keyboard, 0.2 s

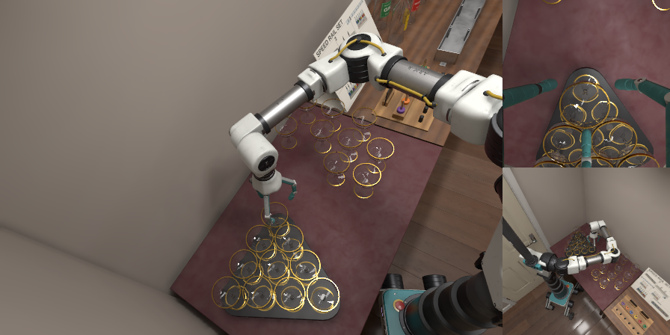R -111 902 421, 0 100 0, 77 0 -64, 94, tips 0 -54 200, 46 26 199, -46 27 200. Base. Camera 1069, -17 83 53, 98 20 0

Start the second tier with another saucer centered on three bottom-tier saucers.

> d8 r2 w26 e8
